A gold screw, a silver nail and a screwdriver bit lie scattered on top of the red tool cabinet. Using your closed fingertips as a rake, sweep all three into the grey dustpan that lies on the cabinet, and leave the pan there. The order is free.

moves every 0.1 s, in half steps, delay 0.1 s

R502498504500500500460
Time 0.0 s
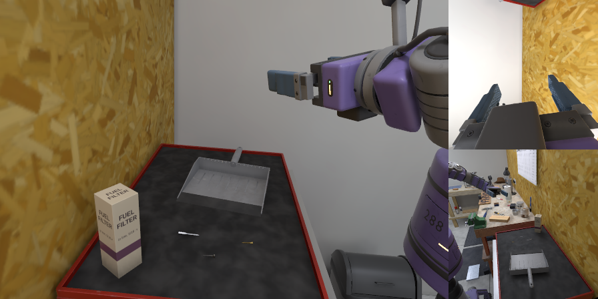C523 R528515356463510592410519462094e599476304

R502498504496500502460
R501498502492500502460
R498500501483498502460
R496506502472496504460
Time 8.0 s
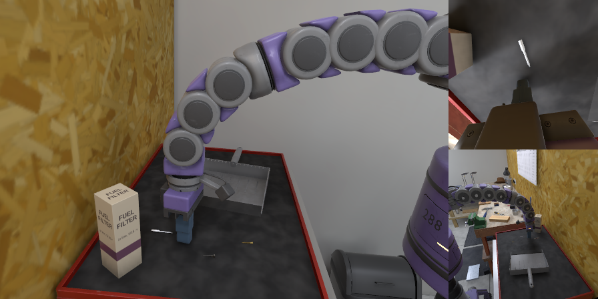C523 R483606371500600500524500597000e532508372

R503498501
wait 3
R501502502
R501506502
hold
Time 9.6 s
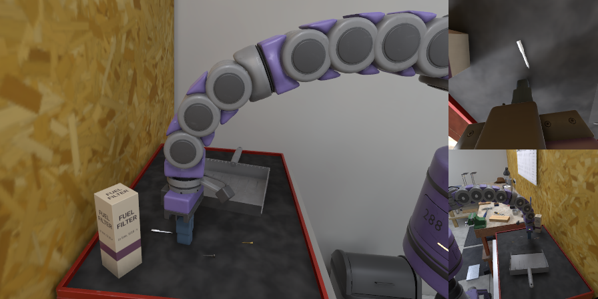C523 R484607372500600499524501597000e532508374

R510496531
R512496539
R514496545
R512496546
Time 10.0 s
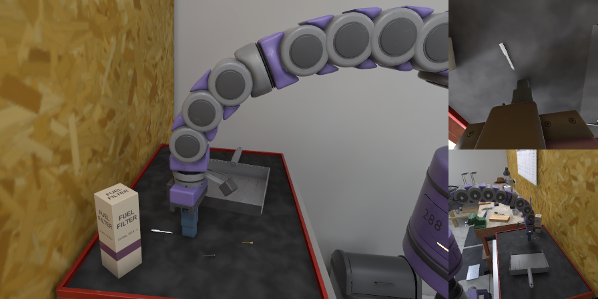C523 R486607379500600499525501597000e533507378

R510496547
R511496549
R513496548
R514496547
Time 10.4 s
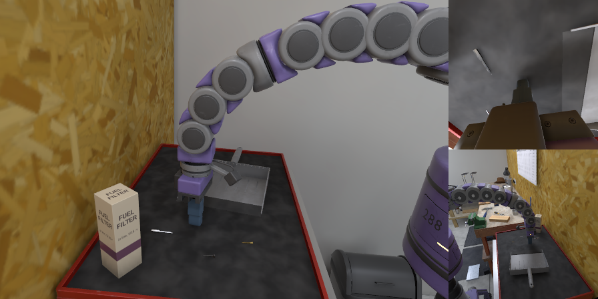C523 R488607389500600499525501597000e534506385

R514498542
R511498537
R508498527
R507498517
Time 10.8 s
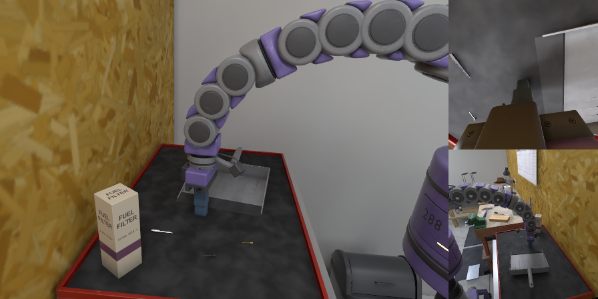C523 R490607398500600499524501597000e535505392

R506498511
R505498509
R504498507
R504498507
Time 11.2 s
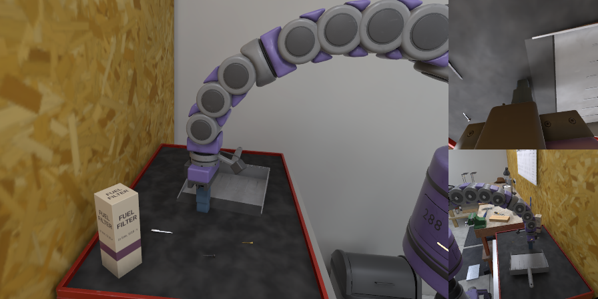C523 R491607401500600499524501597000e536505394

R504494507
R503492505
R502490504
R502490504
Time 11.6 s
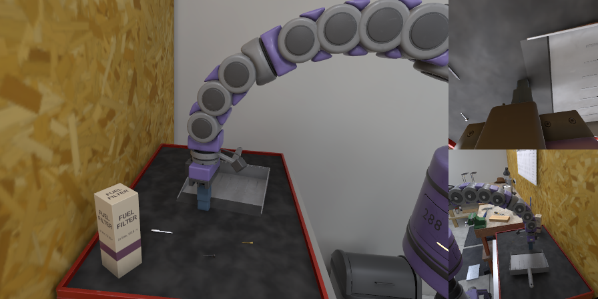C523 R491607403500600499525501597000e536504395

R503492505
R505494504
R503494501
R498488492
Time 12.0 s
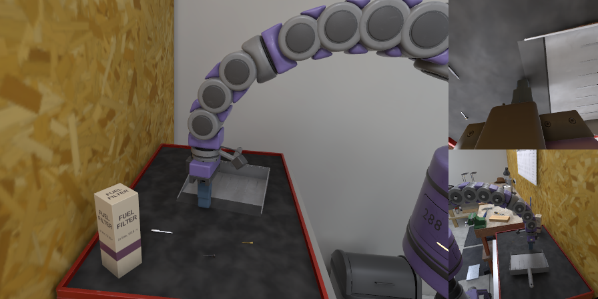C523 R492606404500600499525500597000e536503396

R490480478
R483476468
R487484477
hold
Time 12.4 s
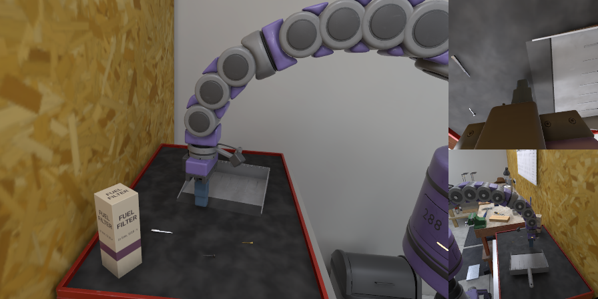C523 R489602399500600500524500597000e535502392

R504498498
hold
hold
hold
R497488499
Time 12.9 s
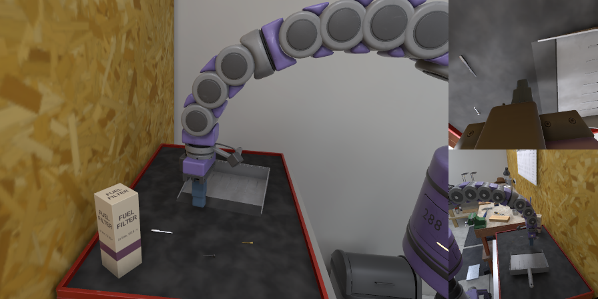C523 R489602399500600499525500597000e535502392

R492480498
R484468493
R478460489
R479464491
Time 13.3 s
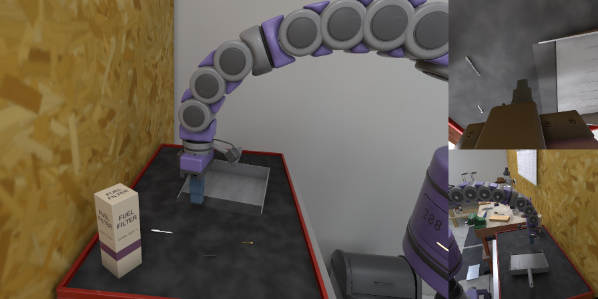C523 R487598398501600499525501597000e535501391

R490476494
R495486496
hold
R500496500
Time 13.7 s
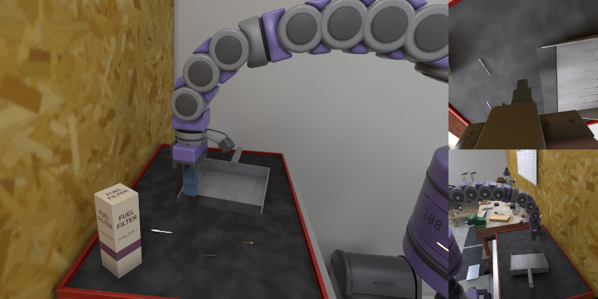C523 R483593397500600499525500597000e534499390

hold
R500496500
R498498492501498502500
R492502482499494503500
R483506466496490505500
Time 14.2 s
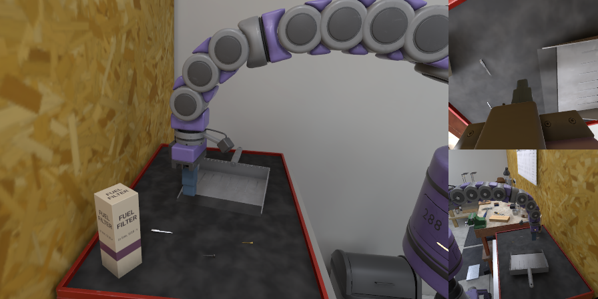C523 R483593396500600500524500597000e534500389

R473510451493488508500
R464516435491484512500
R461520426491480512500
R466518430492482511500
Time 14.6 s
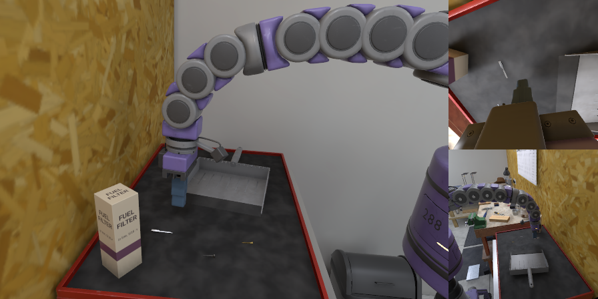C523 R476596386494600495514506599000e532504385

R473514442492486511500
R482506460495490507500
R490502478496494505500
R497502490
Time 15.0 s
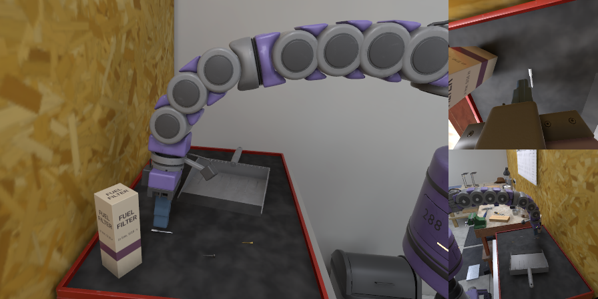C523 R470599373489599489502511599000e530510379

hold
hold
hold
R503506501500502500500
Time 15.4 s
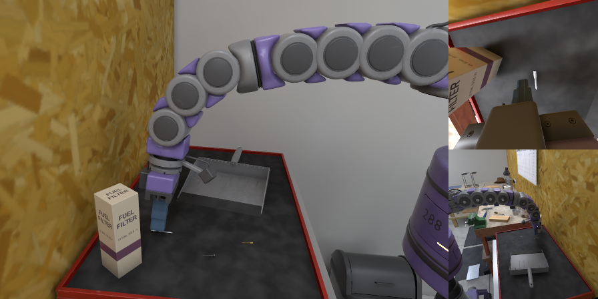C523 R469600372488598488501513599000e530510379

R504514503500504500500
R504518503
R503518501501502502500
R500516500
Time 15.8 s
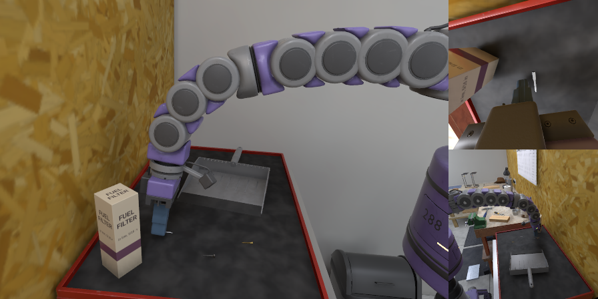C523 R469604372487598488503512599000e530513379

R501510502
R503504505
R504500511
R503498514
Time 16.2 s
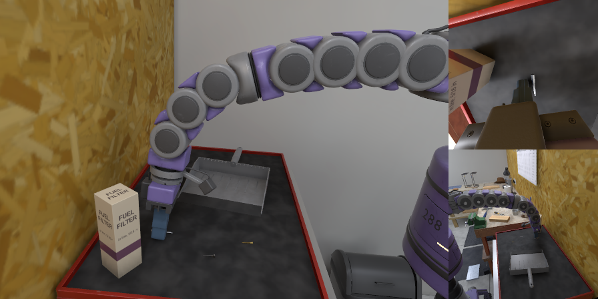C523 R469606373487598488503512599000e530514379

R504498516500502500500
R504498520500510500500
R502496524502522499500
R501496527507542496500
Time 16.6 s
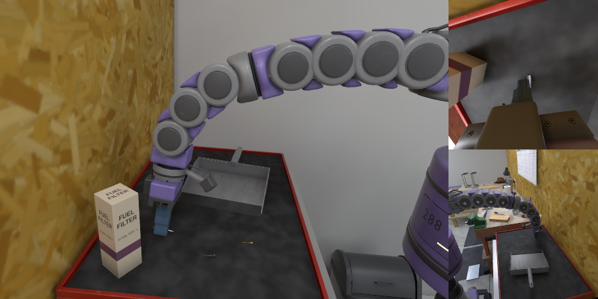C523 R469606378487599490512512599000e530514382

R502498529511560491500
R507500528513568486500
R509500529510564485500
R515496531504540486500e489538509
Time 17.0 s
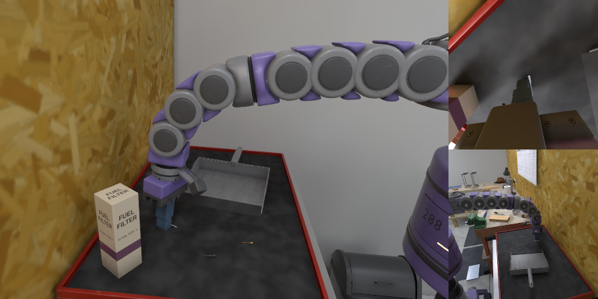C523 R470607383492600501552503586000e529518378

R524498530496516489500
R531496535493504492500
R535496538498496496500
R537498539499476498500
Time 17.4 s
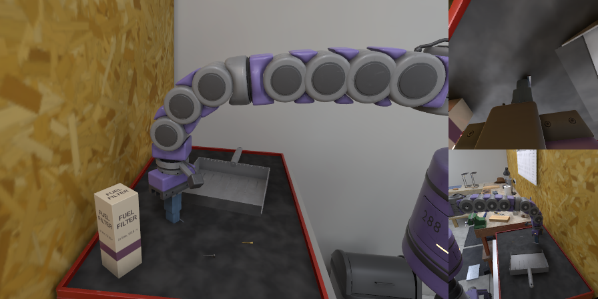C523 R475607390500600500562500578000e529519382

R534496536500458500500
R528494535500452500500
R524498530500454500500
R514496522500464500500
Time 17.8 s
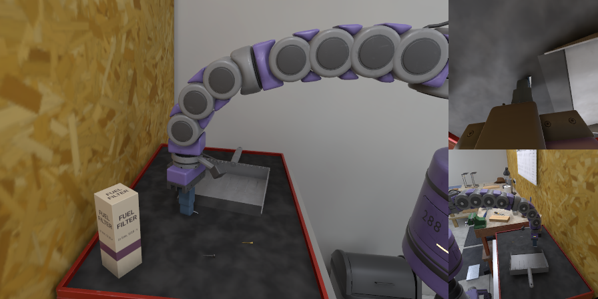C523 R482607398500600500536500593000e531512389

R509496513499476498500
R503494501500488500500
R500492491500496500500
R493482483
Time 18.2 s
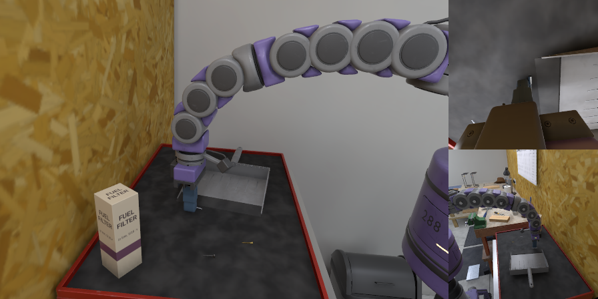C523 R483607400500600500521500598000e532510392

R487472480
R490468482
R495470487
R499480494
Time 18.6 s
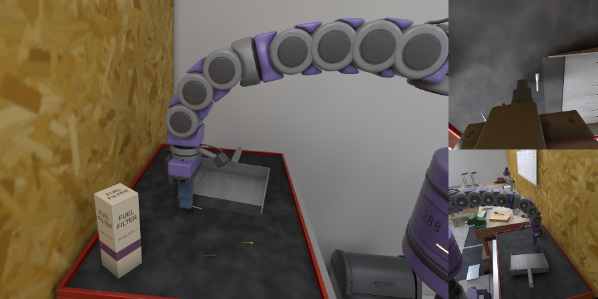C523 R481601397500600500521500598000e532509390

hold
hold
R508508507500502500500
R514520513500504500500
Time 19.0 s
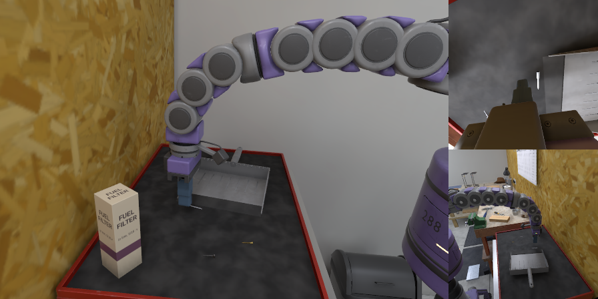C523 R481601397500600500521500598000e532507390

R514526513
R510524510500502500500
R507518505
R504512500
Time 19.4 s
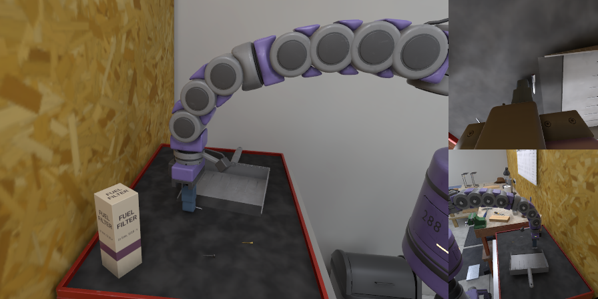C523 R483607399501600500523500597000e532511391

hold
R502500499
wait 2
R503498501
R503496505
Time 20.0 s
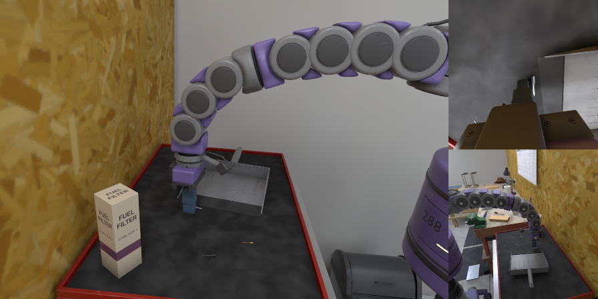C523 R483607399500600500523500597000e532511391

R506496511
R506496515
R504496511
R504496507
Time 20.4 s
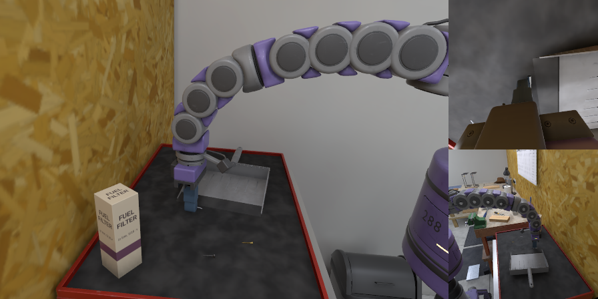C523 R483607402501600500523500597000e532511393

R504496507
R504496507
R504498507
R504496507
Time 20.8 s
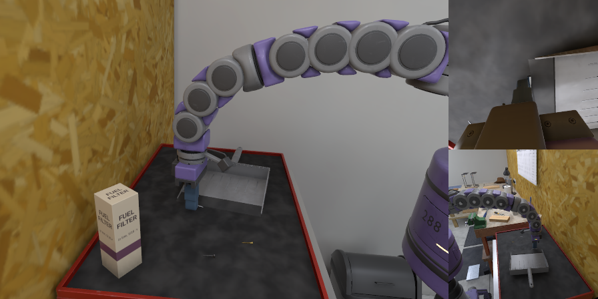C523 R484607403501600500523500597000e532511394

R503494505
R502490504
R502490504
R505490504
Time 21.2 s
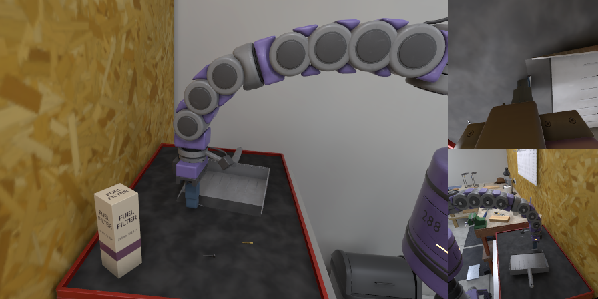C523 R484606405500600500523500597000e533510395

R505492504
R503494505
R503494501
R501488493
